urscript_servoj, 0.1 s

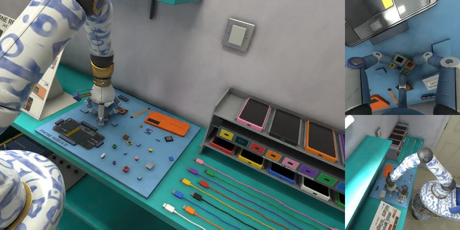R joints 9 42 29 104 -30 41 0, 510 104 818, 0 0 -100, 80 60 0, 50, tips 0 -33 134, 29 16 133, -28 16 134. Torso joints 504. Base. Camera -34 -390 1375, 76 30 -57, 47 -87 17
servoj([0.1638, 0.7383, 0.5143, 1.8229, -0.5262, 0.7205, 0.0018])
rq_move(166)
set_thumb([0.000, -0.033, 0.134])
set_index([0.029, 0.016, 0.133])
set_middle([-0.028, 0.016, 0.134])
set_torso([0.504])
set_base([0.000, 0.000, 0.0000])

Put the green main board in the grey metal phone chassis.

servoj([0.1642, 0.7371, 0.5146, 1.8246, -0.5260, 0.7200, 0.0017])
rq_move(171)
set_thumb([0.000, -0.031, 0.132])
set_index([0.026, 0.014, 0.132])
set_middle([-0.026, 0.015, 0.132])
